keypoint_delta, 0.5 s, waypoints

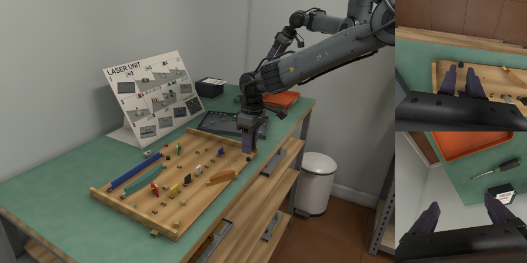R 386 296 1473, -36 88 31, -65 0 -76, 94. L 161 442 791, 0 100 0, -60 0 -80, 24. Base. Camera 499, 0 44 90, 100 0 0

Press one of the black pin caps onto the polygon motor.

R500500500 L500519501501499498499499499 B500500500
